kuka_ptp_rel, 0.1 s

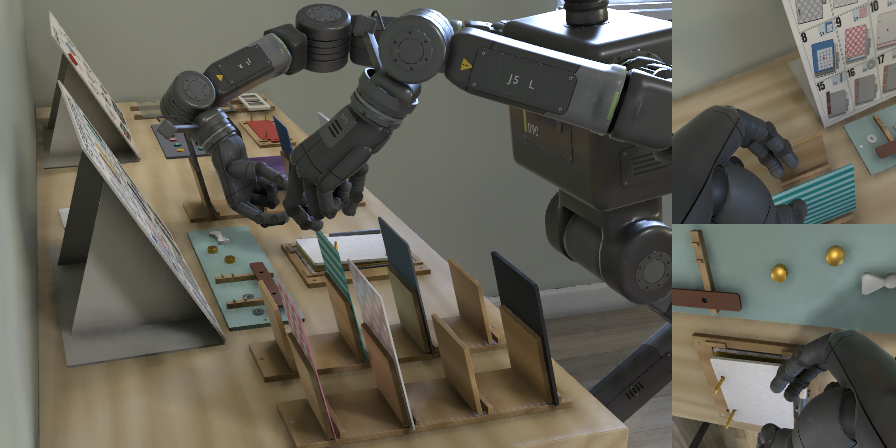R joints 105 22 -111 58 -35 92 -112, 500 -62 80, -76 62 -18, 15 -10 -98, 27, tips 15 26 124, 23 67 125, 6 68 125, -10 41 63, -22 40 56. L joints 118 65 -93 95 99 -72 41, 534 296 183, -18 -35 -92, -98 -1 20, 26, tips 15 -26 124, 24 -67 125, 6 -67 125, -10 -40 66, -21 -39 60. Torso joints 190. Base. Camera 825 1296 531, -27 -90 -33, -96 29 0

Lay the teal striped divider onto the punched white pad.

R: PTP_REL {A1 2.93, A2 1.75, A3 0.27, A4 5.80, A5 -2.31, A6 -5.13, A7 1.55}
R: GRIP(27.2)
R: SET_ring({ring_x 0.0, ring_y -0.7, ring_z 0.9})
R: SET_little({little_x -0.2, little_y 0.0, little_z 1.5})
L: PTP_REL {A1 -0.39, A2 0.07, A3 0.05, A4 -0.67, A5 0.09, A6 0.15, A7 -0.80}
L: GRIP(26.4)
